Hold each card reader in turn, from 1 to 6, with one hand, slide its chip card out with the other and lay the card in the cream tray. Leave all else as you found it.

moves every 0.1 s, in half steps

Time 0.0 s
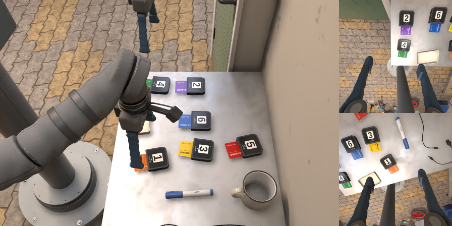C555 R476678349500600500482500402124e407629303 L476673442500600500482500402124e441626515

hold
R501510501500498500500 L498504490499502499500
R503524506500492500460 L495512476497504494460
R507552513500484500460 L490528452495510487460
R512578520500478500460 L486542425492516482460
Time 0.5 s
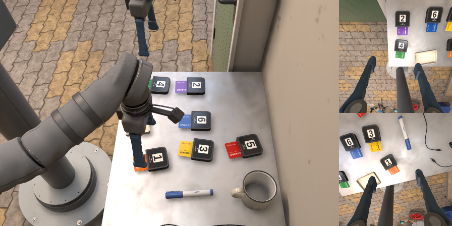C555 R477683350500600500487500401097e408631304 L475676437504600498478499402095e441628514

R515600525500472500471 L481554404491520478461e509566456
R516608526500468500500 L479558394490522476500e507576449
R515610528500468500500 L478558393488522475500e504580446
R516610526499468499500 L479556394488522475500e500578445
R513594524500472497500 L482548408490520476500
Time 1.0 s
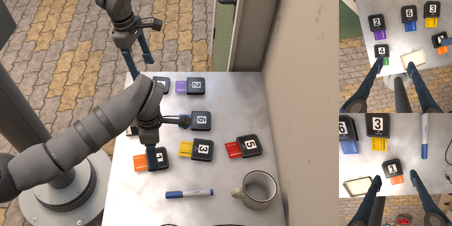C555 R480706355499600500510500400081e409646311 L471688415520597490463498407069e443643503

R510572518500478497500 L486538431492516482500
R507544510 L491522458494510489500
L495512479
R501508501500498500500
hold
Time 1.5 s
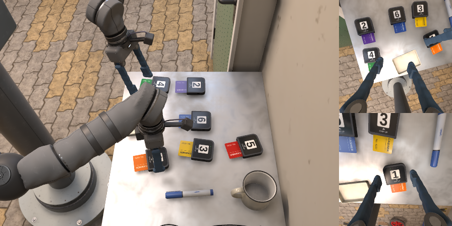C555 R481713357500600500517500402081e409652315 L469692408526596485458497410069e442650498

hold
R500502500
R500516500
R500532500
R500538500
R499532501
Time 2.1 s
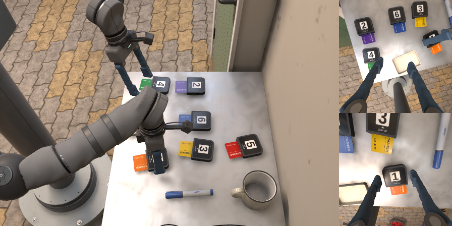C555 R481717357499600500518500402081e409654315 L469692408526595485457497410069e442650498

R499520501
R500510500
hold
R500502500501500499478
R500500500
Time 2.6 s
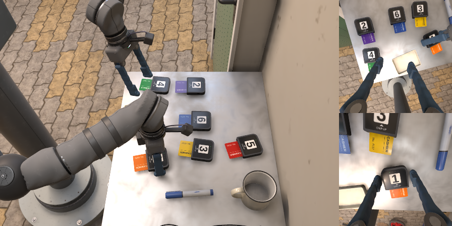C555 R481720357500600500518500402081e409656316 L469692408526595485457497410069e442650498

hold
hold
hold
hold
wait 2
R501484501 L497508483498504496500
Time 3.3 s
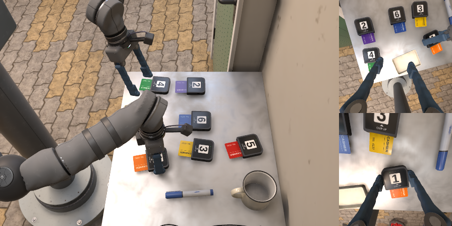C555 R481720357500600500518500402068e408656315 L469692408526595485457497410069e442650498

R500470503499504501500 L492520462497508492500
R502460504500514503500 L484538430494514483500
R502462507500526506500 L481550407491520478500
R502468513502536507500 L478556393488522475500e476578438
R502470518502542507500 L478554399488522475500e473576441
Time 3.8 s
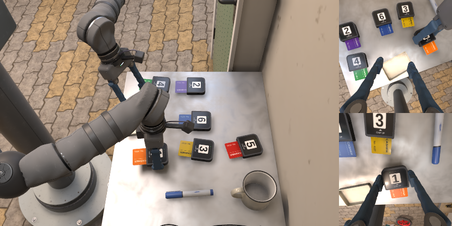C555 R481714358498600501508501400068e410651316 L467698396533592479450499414069e440659489

R502476524502542507500 L483538428
R505478527502542507500 L492518462494508489500
R505482530502542507500
R505484532502542507500
R505488532500542506500
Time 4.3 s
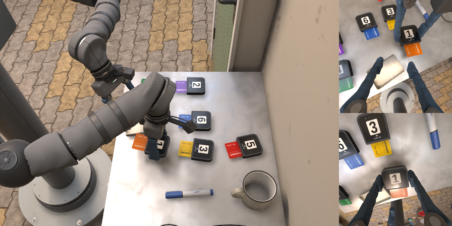C555 R482709364493600503474501403068e414647320 L465704385540588472443500418069e438666484

R506492534500542506500
R506494534502542504500
R506494531503540506500
R505496527502532504500
R503496520502522504500e506500517 L503502497
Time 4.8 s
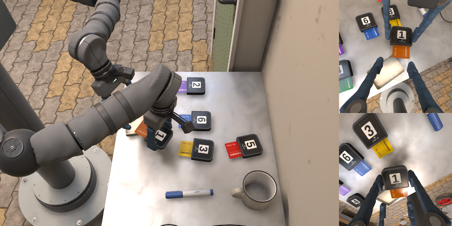C555 R483707371490599506447500415068e417644325 L465704385540587472443500418069e438666484

L518506487
R502500504500506500500 L535512475
L542512471
L536510477
L522506485
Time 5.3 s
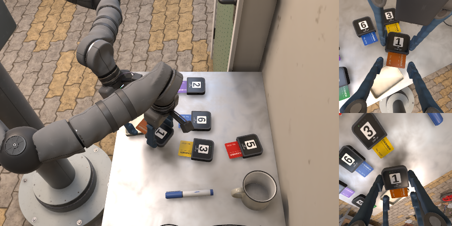C555 R484707372490599507443500418068e418644326 L470706381539588472443500418069e438666480

hold
L503500497
hold
hold
hold
L500500500500500500478
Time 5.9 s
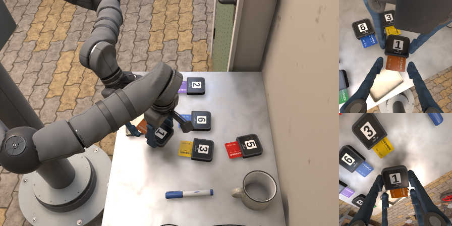C555 R484707372490599507443500418068e418644326 L472706380540587472443500418069e438666479

hold
hold
hold
hold
hold
L496500504
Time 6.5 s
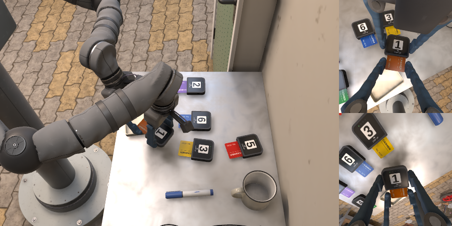C555 R484707372490599507443500418068e418644326 L472706380540587472443500418053e438666479

L485498510
L469496521
L454494531
R500500497500500500500 L444492538
L444492538
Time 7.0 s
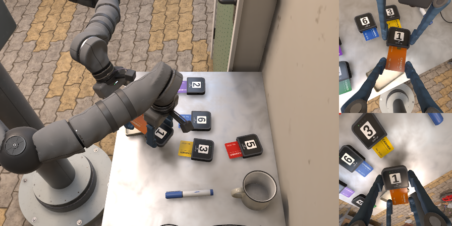C555 R483707372490599507443500418068e418644326 L466705384540587472443500418053e437667484

L457494531
L475496518
hold
hold
hold
R500500494500494500500 L502500504501506501500
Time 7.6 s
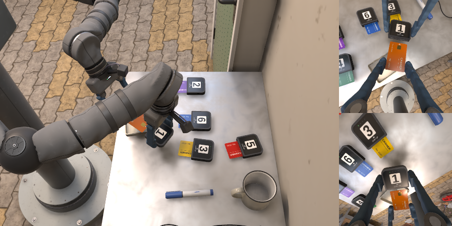C555 R483707372490599507443500418068e417645326 L460705388540587472443500418053e437667487

R500500489499486499500 L503502508504514501500
R498502479498476496500 L505502515507526504500
R495504473500466494500 L503504520509536505500
R494506466498460493500 L506506525510542507500
R492508465498456493500 L506508525510546507500
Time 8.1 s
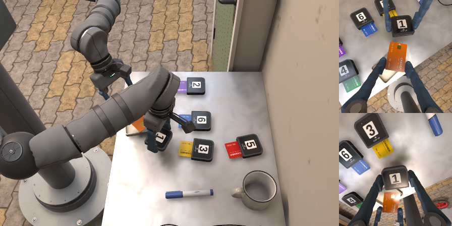C555 R483708368492600505458501409068e416646323 L461705391532590470428502430053e437665492

R493510463498454493500 L506510525510546507500
R495512465497454494500 L505510524510546507500
R495516468497456494500 L505514524512546508500
R495518470497456494500 L505518524512546508500
R495522473498456493500 L503520520512546508500
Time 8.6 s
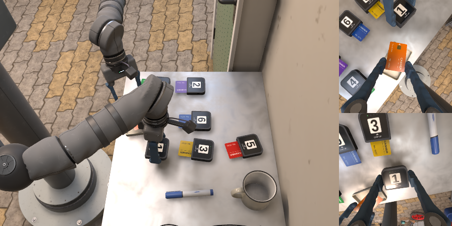C555 R482711361496600501490501400068e412649318 L462708396516594469409502458053e437663497

R497526477498456493500 L503522517510544507500
R497532483500462494500 L502522513510540507500
R500534489500470494500 L500522508509534505500
R498534496500480497500 L499524504506524503500
R499530499 L500526503e493518493
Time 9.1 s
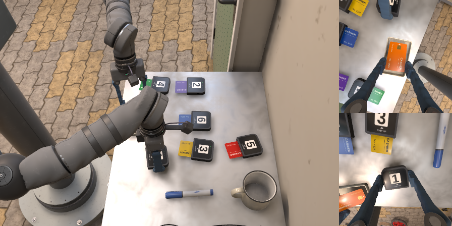C555 R481717357500600500516500401068e409655315 L462712399504596473401500485053e437662496

R500522500 L499520501
hold
hold
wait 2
R500500500500500500513 L500500500500500500513
hold
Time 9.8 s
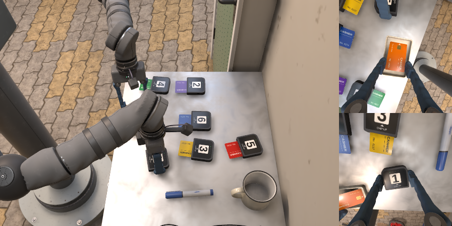C555 R481720357500600500518500402068e409656316 L462715399503596473401500487053e436664496

hold
hold
hold
hold
hold
hold
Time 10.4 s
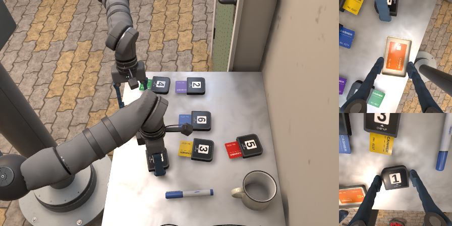C555 R481720357500600500518500402081e409656316 L462715399503596473401500487066e436664496

L503484500500498500500
L507468504501496501500
L522462512503484503500
L537468522504470504500
L550480529506460506500
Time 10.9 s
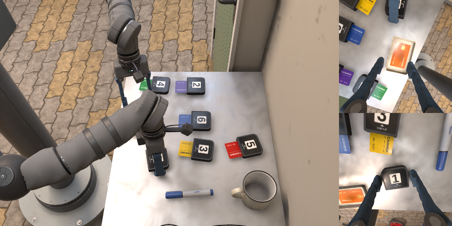C555 R481720357500600500518500402081e409656316 L466709401505597475403499476066e438660496

L556488531507456507516
L560494533507454507500
R500498500 L562498534507454507500
R499480501500502497500 L560500535507454507500
R499460507500504494500 L560500535507454507500
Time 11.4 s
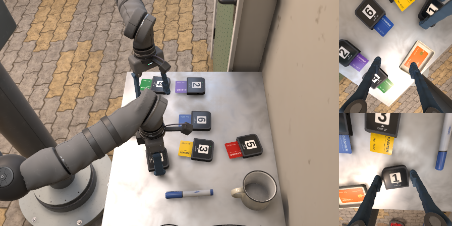C555 R481719357500600500518500402081e408656316 L477708407507598481414496448082e441655496

R492442537498512484500 L560500535507454507500
R485438571499518475488e497490489 L559500534507454507500
R477452605499526466500 L559500534507454507500
R472470622499528463500 L559498534506454506500
R469488634498528462500 L559500534507454507500
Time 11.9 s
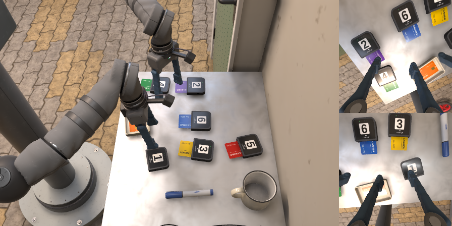C555 R477708375521598497502496400069e408654314 L491708415506599489439495421082e443650494

R468494638499528460500 L560500535507454507500
R467496639499528460500e529524574 L559502534507456507500
R468496638499530460500 L559504534506456506500
R468496635499530460500 L559508534506454506500
R469496628498528462500 L557512533506454506500
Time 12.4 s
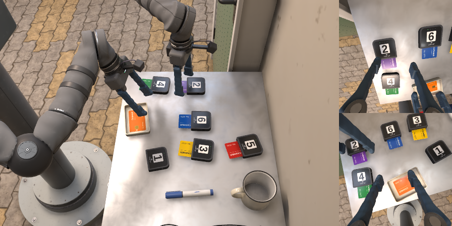C555 R471707404546588488479497402069e414658330 L504709422503600495469496405082e445646488

R476496604499522469500 L556516531507454507500
R483496575499516477500 L553520528507458504500
R491498541501508487500 L542520523506466503500
L529516516504476501500
R497500506 L514510511503486500500
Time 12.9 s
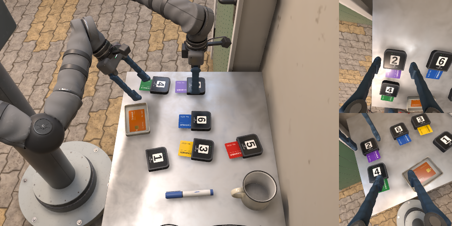C555 R468707416556581483471500404069e418660345 L512713427500600499493499400082e446644478

hold
hold
hold
hold
L500516497
L500532497
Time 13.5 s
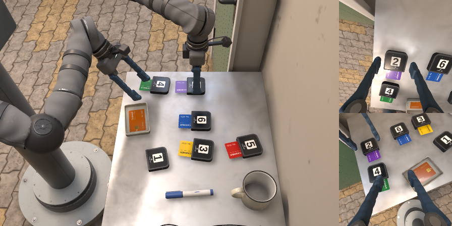C555 R468707416556581483471500404069e417660345 L513713428500600500496500400082e446644477

L498540496
L499534499
L500520500
hold
hold
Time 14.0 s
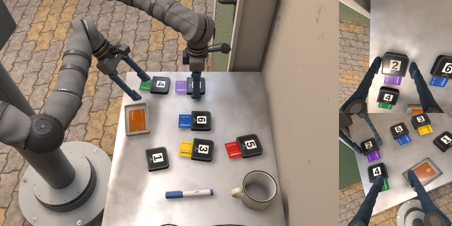C555 R468707416556581483471500404069e417660345 L513720427500600500496500400082e445647476

L500502500500500500478
hold
L500500500
hold
hold
hold
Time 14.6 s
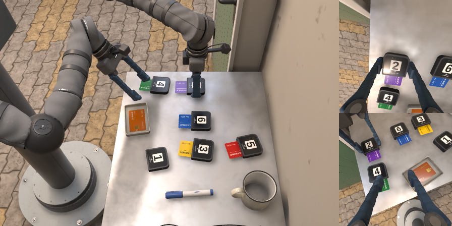C555 R468707416556581483471500404069e417660345 L513720427500600500496500400069e445647476

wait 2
R510500518 L500484500
R522500538 L496468499500502500500
R537500566 L480448495500512500500
R544498581 L460438490500524500500
R534498566 L437444482499534501500
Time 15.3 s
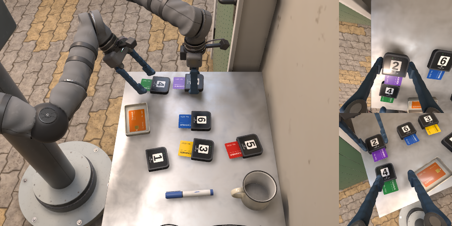C555 R472707423556581483471500404069e419659355 L512714427501600500493500400069e446645480

R523498536 L425460481500536503500
R528502505 L429478482500530503500
R545504488 L444490486500522503500
R551506485 L467496494
R544504486 L484500496
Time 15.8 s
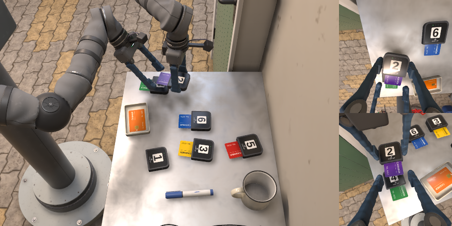C555 R479707428556581483471500404069e420658359 L499707423501600500472500404069e445645489

R527502492
hold
L500500500
hold
hold
R499500499
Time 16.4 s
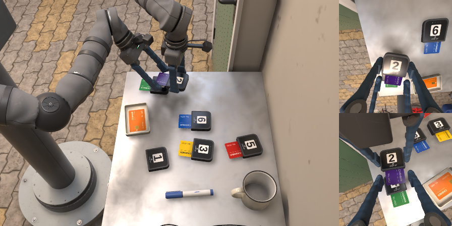C555 R484708427556581483471500404069e420657359 L497707423500600500471500404069e445645489

R498500496499500499478
hold
hold
hold
hold
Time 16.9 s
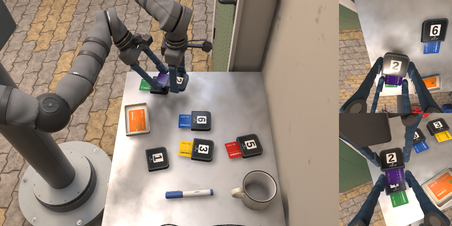C555 R484708426556581483471500404053e420658359 L497707423500600499471499404069e445645489

hold
R499500499
R490500502
R475500506500500500494
R455500512
R438500518
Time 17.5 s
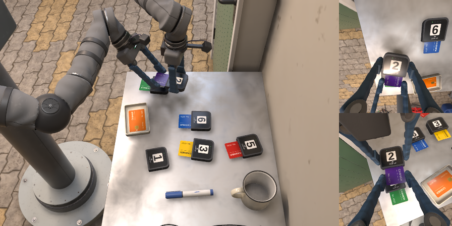C555 R481708427557581483471500404052e419659358 L497707423499600500471499404069e445645489

R433500521e496508507
R437500520
R459500514
hold
hold
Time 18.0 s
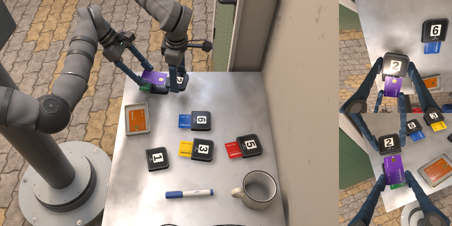C555 R470708430557581483471500404052e419660359 L497707423500600500471500404069e445645489

hold
hold
R498500493503506503500 L516500504500494500500
R497498486504514504500 L536504509500486500500
R494498472509524508500 L564514517500476500500
